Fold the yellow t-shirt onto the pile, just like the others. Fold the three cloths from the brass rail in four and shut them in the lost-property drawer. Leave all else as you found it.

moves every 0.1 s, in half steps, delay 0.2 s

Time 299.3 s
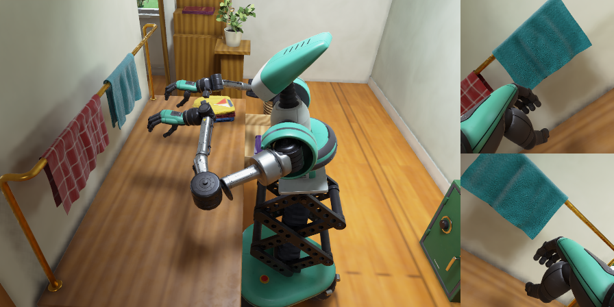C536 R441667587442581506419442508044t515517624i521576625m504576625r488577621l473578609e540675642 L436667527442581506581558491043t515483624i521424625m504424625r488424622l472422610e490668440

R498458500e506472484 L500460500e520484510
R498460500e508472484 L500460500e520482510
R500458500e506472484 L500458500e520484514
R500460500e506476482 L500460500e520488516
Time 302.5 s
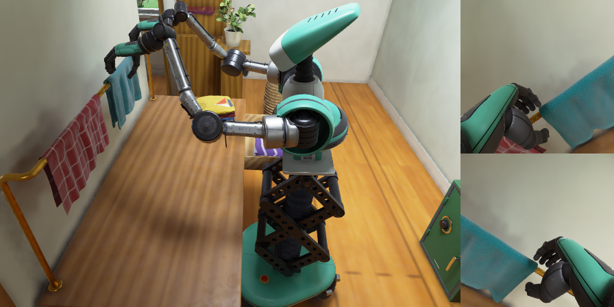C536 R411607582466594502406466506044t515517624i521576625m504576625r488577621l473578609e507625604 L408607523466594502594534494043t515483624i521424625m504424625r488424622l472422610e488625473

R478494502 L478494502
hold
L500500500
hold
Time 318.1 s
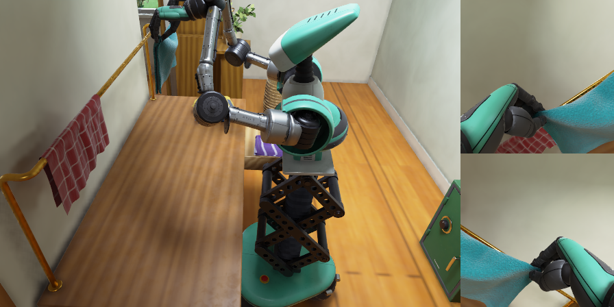C536 R449579581453588502412453504000t516539624i522554627m504552626r488551620l472549609e513622616 L447578522453588502588547496000t520460624i524444627m504451625r488454619l472451610e491612464

B494500499
B483499498
B468499497
B454498496
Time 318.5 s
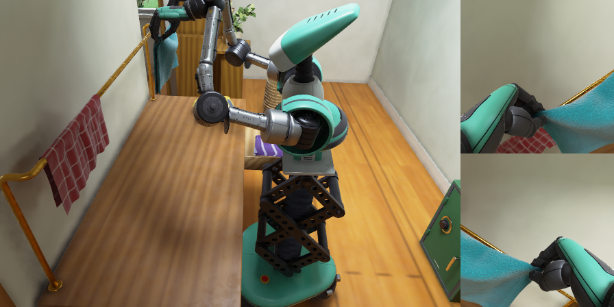C536 R450580581453588502412453504000t516539624i522554627m504552626r488551620l472549609e516622615 L447579522454589502588546496000t520460624i524444627m504451625r488454619l472451610e493612464

B443498495
B437498494
B435499494
B437498494
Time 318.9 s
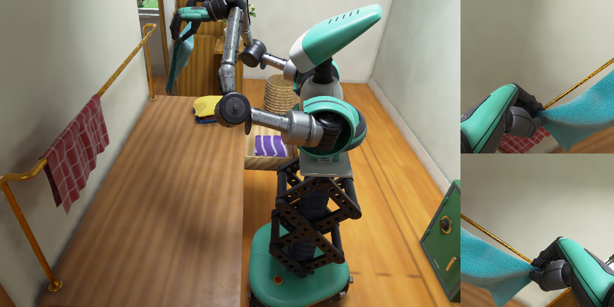C536 R474579581453588503412452505000t516539624i522554627m504552626r488551620l472549609e539621614 L471577521453588503588547495000t520460624i524444627m504451625r488454619l472451610e514612463

B443498494
B453498495
B464499496
B478499498
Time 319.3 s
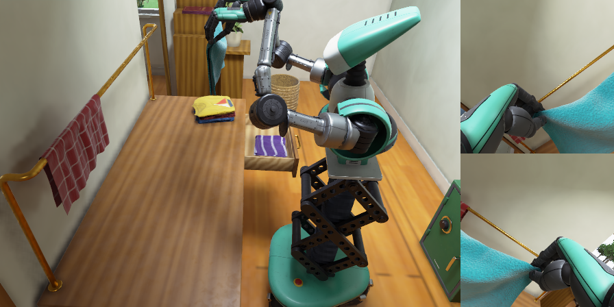C536 R500579580452588504412452507000t516539624i522554627m504552626r488551620l472549609e564622612 L495577520453588504588547493000t520460624i524444627m504451625r488454619l472451610e536612462

hold
hold
hold
hold
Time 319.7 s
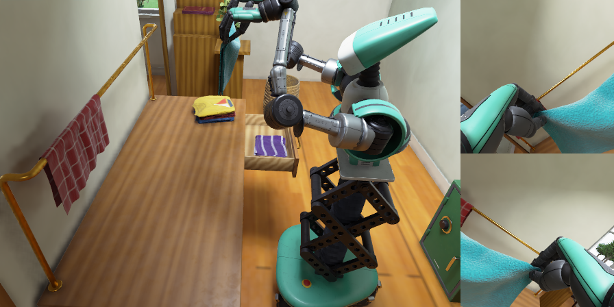C536 R505579579452588504412452507000t516539624i522554627m504552626r488551620l472549609e570622612 L500577520453588504588547493000t520460624i524444627m504451625r488454619l472451610e541612462

hold
hold
hold
hold
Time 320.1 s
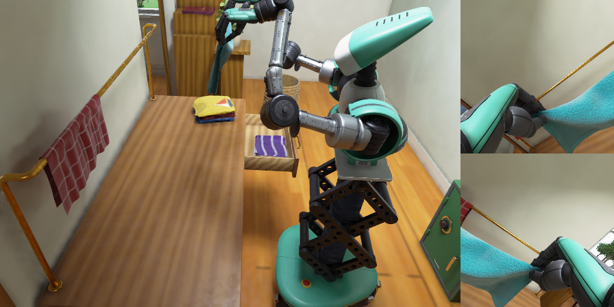C536 R504579580453588504412452507000t516539624i522554627m504552626r488551620l472549609e569622612 L500577520453588504588547493000t520460624i524444627m504451625r488454619l472451610e541612462

hold
hold
hold
R502502500 L502502500
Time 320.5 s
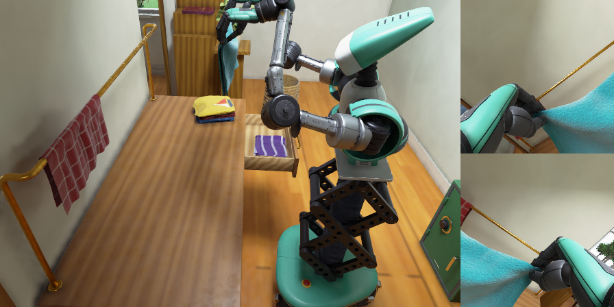C536 R504579580453588504412453507000t516539624i522554627m504552626r488551620l472549609e570622612 L499578520453588504588547493000t520460624i524444627m504451625r488454619l472451610e541612462

R500514500e492520494 L500514500e494524512
R496532500e484538490 L496532500e488546520
R494550500500500498500e480552490 L494550502500500498500e486554512
R494558502e482558494 L492556500e488546492
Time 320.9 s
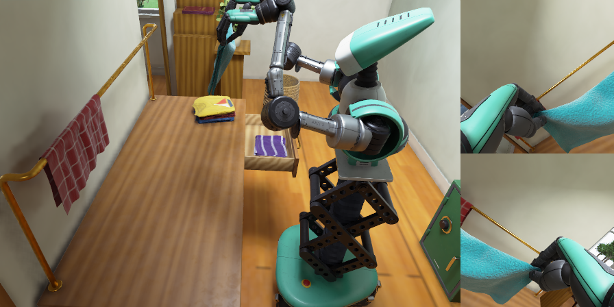C536 R504582579453588504412452507000t516539624i522554627m504552626r488551620l472549609e568626611 L500581520453588504588547493000t520460624i524444627m504451625r488454619l472451610e540616463

R498546500e484550496 L498546500e492532484
R502540498e484544498 L502540498e492528484
R502540498500500500500e482546496 L504542500e490530486
R500544500e480550496 L500544500500500498500e490530486
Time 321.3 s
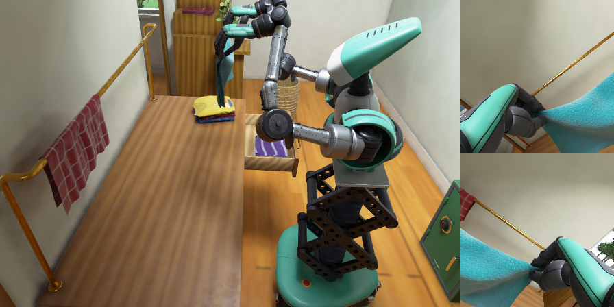C536 R503593580453588504412453507000t516539624i522554627m504552626r488551620l472549609e565637610 L498592521454589504588547493000t520460624i524444627m504451625r488454619l472451610e538624461

R498544500e480548494 L498544500e490530488
R498542500e482546496 L498542500e492530488
R502536500e482540496 L502536500e492526488
R504536500e482542496 L504536498e492526488
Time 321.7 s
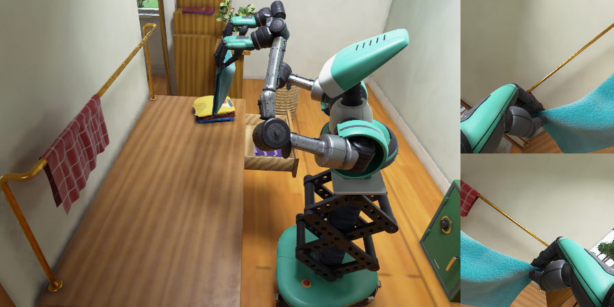C536 R502603580454588504412453507000t516539624i522554627m504552626r488551620l472549609e561647610 L498601521454589504589546493000t520460624i524444627m504451625r488454619l472451610e536631459

R504538500e480542496 L504536500e492526488
R502538500e480542496 L502538500e492526488
R504538500e484538504 L502538500e492528488
R506528498e490526512 L504528498500500502500e494524490
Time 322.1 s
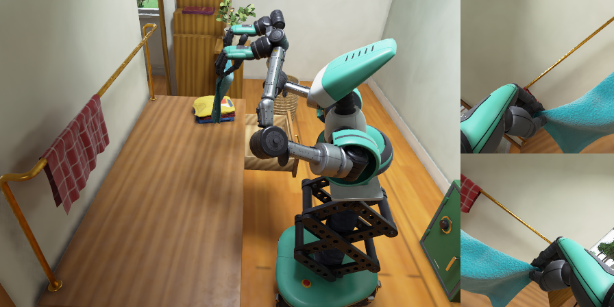C536 R503611580454588504412453507000t516539624i522554627m504552626r488551620l472549609e557656609 L498609521454589504589546493000t520460624i524444627m504451625r488454619l472451610e534637456

R508514498e492514512 L508514498e498516496
R508500498500500502500e496502506 L510500498e500504498
hold
R504494500
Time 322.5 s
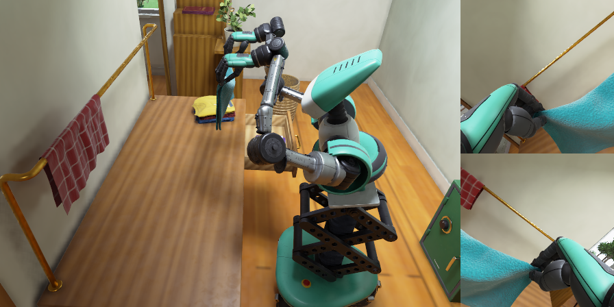C536 R504615580453588504412453507000t516539624i522554627m504552626r488551620l472549609e555659611 L499613520454589503588546493000t520460624i524444627m504451625r488454619l472451610e533640455

hold
hold
hold
R490510496500500498500 L490510496
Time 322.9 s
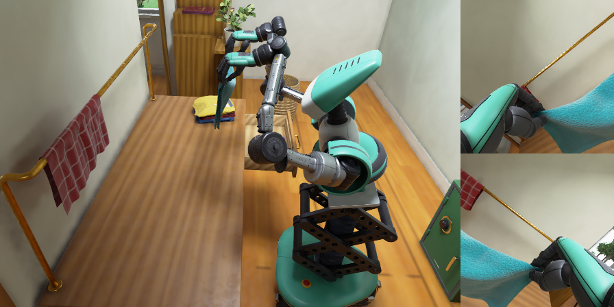C536 R505614579453588504412452507000t516539624i522554627m504552626r488551620l472549609e555659611 L500612520453588504588547493000t520460624i524444627m504451625r488454619l472451610e534639455

R482516492e504506508 L484518492500500498500e502508480
R470526486500500496500e508506514 L472528486500500496500e506508470
R464534487500500494500e510504518 L464534483500500494500e505506462
R458540483500498492500e510504518 L460540483500500494500e509506458
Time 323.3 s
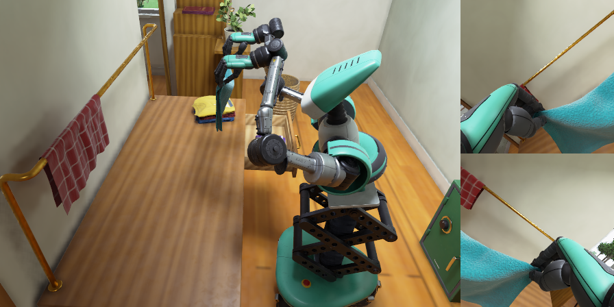C536 R501617578454589504412454507000t516539624i522554627m504552626r488551620l472549609e556660612 L496615519454589504589546493000t520460624i524444627m504451625r488454619l472451610e534640452

R456544483498498492500e512502520 L458544483500500494500e511504456
R456546485498500494500e506508510 L456546483500500492500e508512468
R458544487498500494500 L458546483500500492500
R458548487500500492500 L458550485500500492500
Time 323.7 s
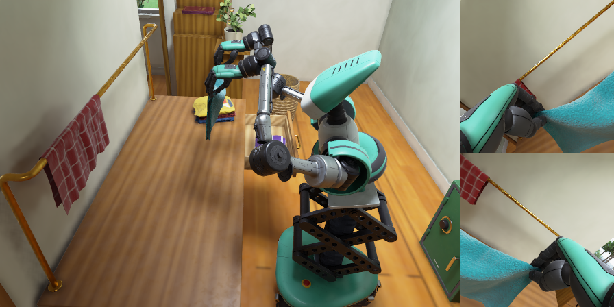C536 R492626575459591503409459507000t516539624i522554627m504552626r488551620l472549609e558660615 L488624516459591503591541493000t520460624i524445627m504451625r488454619l472451610e535642444

R456548487500498492500 L458550485500500494500
R458550489500498494500 L460548489500500494500
R460550493500500494500 L462548491500498494500
R462548495500500494500 L464548493500498492500
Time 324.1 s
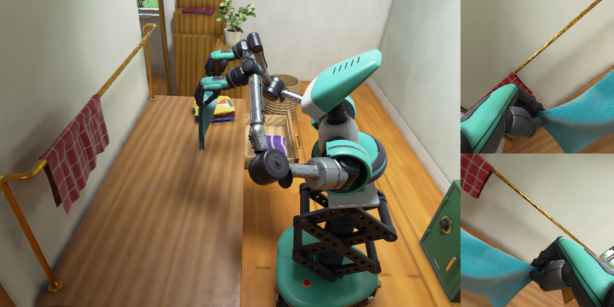C536 R484636572464593503407464506000t516539624i522554627m504551626r488551620l472549609e556665613 L479634513463593503593537493000t520460624i524445627m504451625r488454619l472451610e534648441

R464548495498500492500 L464550495500500492500
R464552495498500492500 L464552495500500492500
R464552497500500492500 L464552497500500492500
R464552499500500492500 L466552498500500492500e496516500
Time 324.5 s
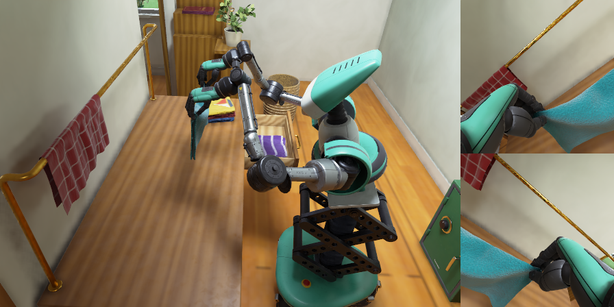C536 R476646571469595502405469507000t516539624i522554627m504551626r488551620l472549609e555669611 L472645512469595503595531493000t520460624i524445627m504451625r488454619l472451610e533653440

R466552500500500490500 L466552500500500492500
R466554500500500490500 L468554498498500490500
R468554500500500490500 L468554500500500490500
R468556500500500490500 L468556502500500490500
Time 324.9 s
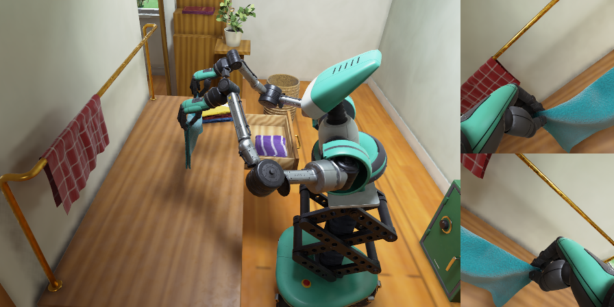C536 R469657571476597502403476507000t516539624i522554627m504551626r488551620l472549609e554672609 L465656511475597502597525493000t520460624i524445627m504451625r488454619l472451610e532657441

R470554502498500490500 L470556502500500490500
R472554502498500490500 L472554502500500490500
R476550504500500492500 L476550502500500492500
R480540504500500494500 L482540502498500494500
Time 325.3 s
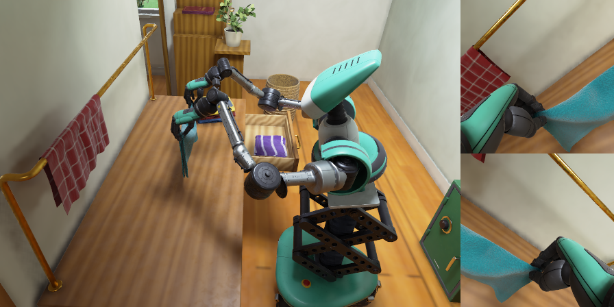C536 R463669572483599501402483507000t516539624i522554627m504551626r488551620l472549609e553675607 L459667512482598502598518493000t520460624i524445627m504451625r488454619l472451610e530662443

R486528502500500496500e500502500 L486528502500500496500
R494514500 L494514502500500498500
L498506500
hold
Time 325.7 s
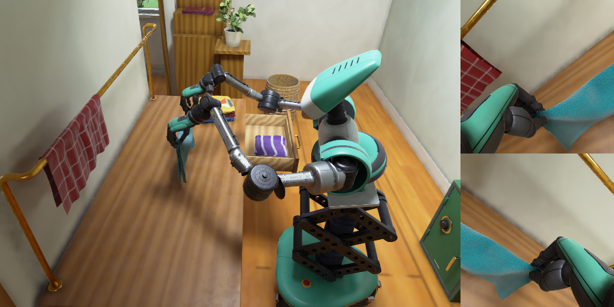C536 R460675572487599501401486507000t516539624i522553627m504551626r488551620l472549609e552676606 L456674512486599501599514493000t520460624i524445627m504451624r488454619l472451610e530664444

L502498500
hold
hold
hold
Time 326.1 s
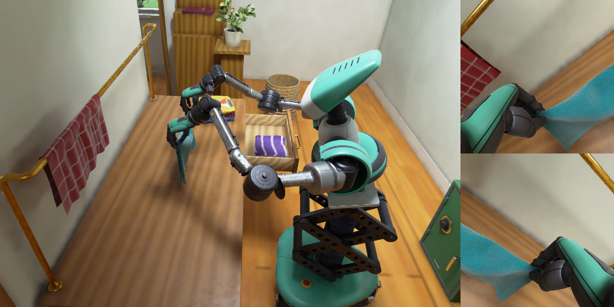C536 R460675572486599501401486507000t516539624i522553627m504551626r488551620l472549609e552676606 L456674512486599501599514493000t520460624i524445627m504451624r488454619l472451610e530664444

hold
hold
hold
hold
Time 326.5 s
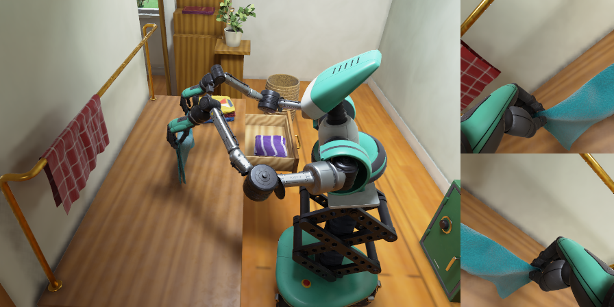C536 R460675572486599501401486507000t516539624i522553627m504551626r488551620l472549609e552676606 L456674512486599501599514493000t520460624i524445627m504451624r488454619l472451610e530664444

hold
hold
hold
hold
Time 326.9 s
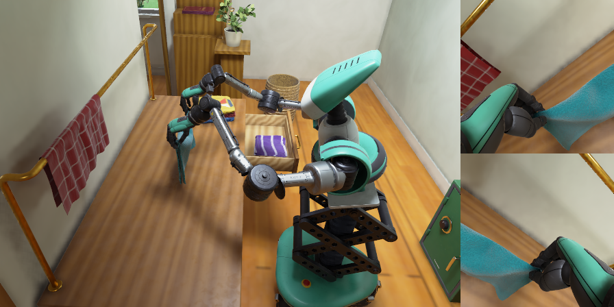C536 R460675572486599501401486507000t516539624i522553627m504551626r488551620l472549609e552676606 L456674512486599501599514493000t520460624i524445627m504451624r488454619l472451610e530664444

hold
hold
hold
hold
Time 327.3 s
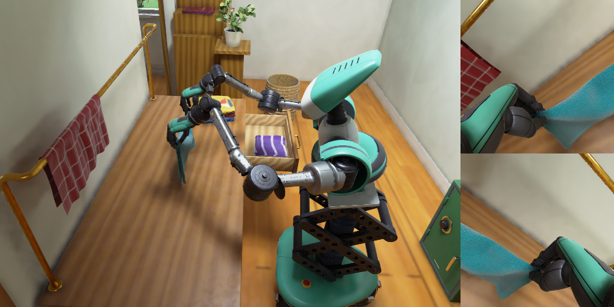C536 R460675572486599501401486507000t516539624i522553627m504551626r488551620l472549609e552676606 L456674512486599501599514493000t520460624i524445627m504451624r488454619l472451610e530664444

hold
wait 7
R502508500 L502508500
R502520500 L504520500
R506532500 L506532500
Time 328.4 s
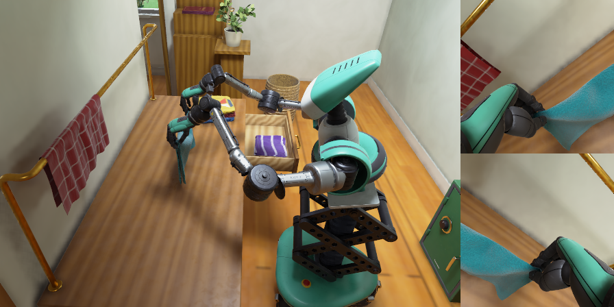C536 R460675572486599501401486507000t516539624i522553627m504551626r488551620l472549609e553677606 L456674512486599501599514493000t520460624i524445627m504451624r488454619l472451610e530664444

R508538500500500502500 L508538500500500502500
R514542500 L514542500
R516542500500500504500 L518542500500500502500
R522538500500500504500 L524538498500500504500
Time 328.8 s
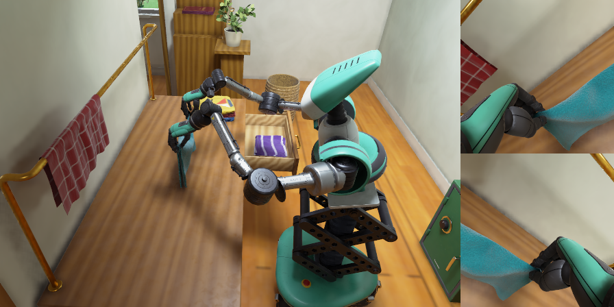C536 R461682572485599501401485507000t516539624i522553627m504551626r488551620l472549609e555682609 L457681512485599501599515493000t520460624i524445627m504451624r488454619l472451610e530669441

R528536500500500504500 L528536498500500506500
R534532500500500504500 L534532498502500506500
R538530497500500506500 L540530497502500504500
R544530497500500506500 L544528497500500504500
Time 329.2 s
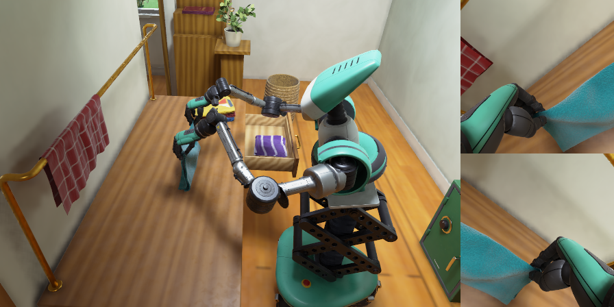C536 R466690572482598501402482507000t516539624i522554627m504551626r488551620l472549609e559689613 L461689512482598501598519493000t520460624i524445627m504451624r488454619l472451610e533673436

R546528497500500506500 L546528497500500506500
R548528497500500504500 L548528497500500506500
R546528497500498504500 L548528497500500506500e516508474
R546530497500500506500 L546530497500500504500
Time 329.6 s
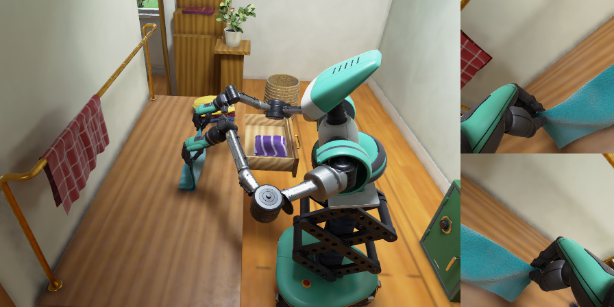C536 R474696571478597501403478507000t516539624i522554627m504551626r488551620l472549609e566696619 L470695511477597502597523493000t520460624i524445627m504451625r488454619l472451610e536677431

R544530497502500506500e536516527 L544528497500500504500
R542530497502500506500 L544530497500500506500
R540530497500500506500 L542530497500500506500
R540532497500500506500 L542532499500502506500
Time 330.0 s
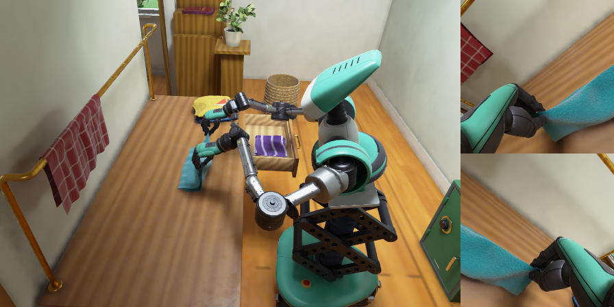C536 R483702571474596502404474506000t516539624i522554627m504551626r488551620l472549609e574700624 L479701511473596502596527494000t520460624i524445627m504451625r488454619l472451610e539679426

R540530497500500506500 L540532497500500506500
R540530497500500506500 L540530497500500506500
R540532497500500506500 L540530497500500506500
R540532497500500506500 L542532499500500508500
